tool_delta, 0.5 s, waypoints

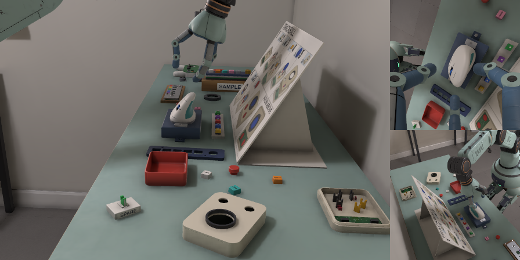R -3 218 1010, -35 93 6, 92 36 -15, 66, tips 0 -41 147, 35 20 147, -35 20 147. Base. Camera 375, 1 35 94, 100 -2 0

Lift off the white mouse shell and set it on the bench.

R501500500t500500500i501500500m499500500 B523442551
